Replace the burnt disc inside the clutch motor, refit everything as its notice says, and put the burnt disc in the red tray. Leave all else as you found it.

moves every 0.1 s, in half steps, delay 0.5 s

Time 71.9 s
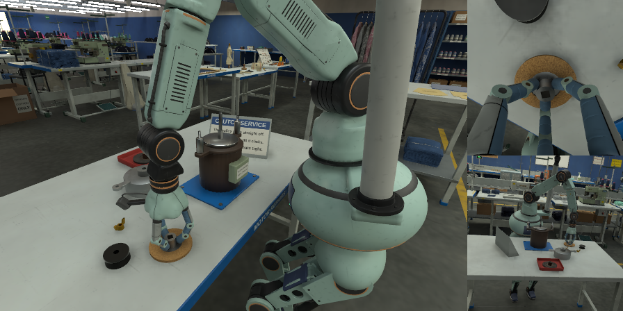C526 R465609363500600500531500595025t500480648i518510648m482511647e495467381

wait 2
R500470500500498500500
R502438501500496500500
R504412505500492500500
R503396509500488500500
R505390518501484498500
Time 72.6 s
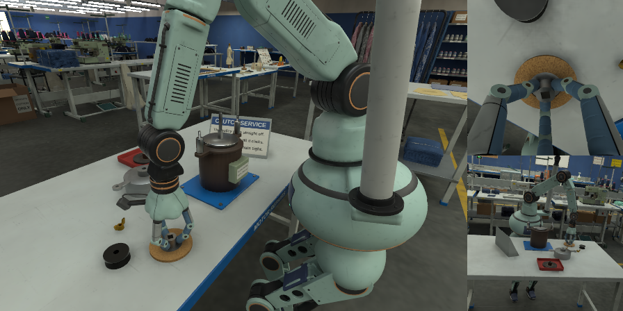C526 R465610363500600500531500595021t500482646i516509646m483510646e494467381

R510392525501484498500
R512394534500484500500
R513398542500482500500
R517402551501482498500
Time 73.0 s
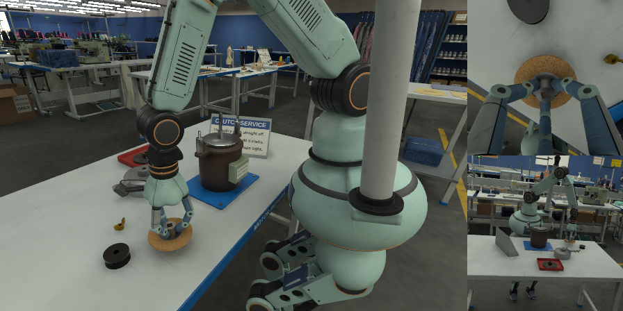C526 R465598363500600500528500596021t500482646i516509646m483510646e501459384

R520408558501482498500
R523416567501482498500
R527422577501482498500
R529432583501482498500
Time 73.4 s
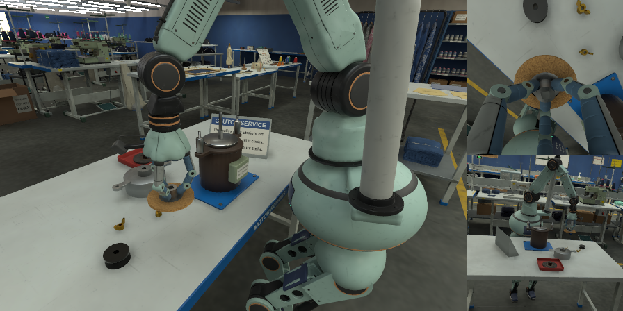C526 R467575368499600500517500599021t500482646i516509646m483510646e518445392

R531440589502482501500
R532450594502482501500
R534458598503482499500
R534470603503482499500
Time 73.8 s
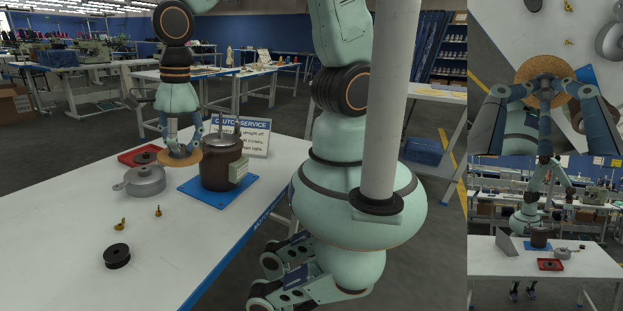C526 R472554381500600500503500600021t500482646i516509646m483510646e535436401

R534480606503484499500
R536494607503486499500
R535508601504486498500
R527524580504490498500
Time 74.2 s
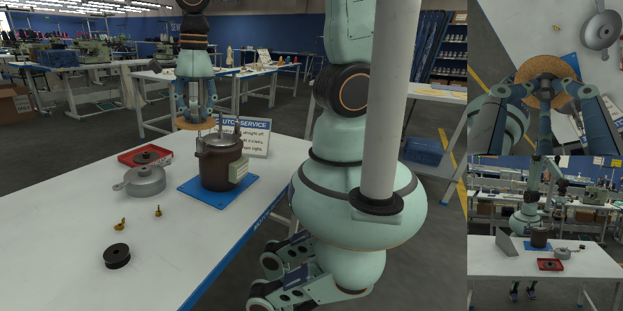C526 R479541400499600499489501599021t500482646i516509646m483510646e552432405

R519532555503492499500
R509524530
R502508511
hold
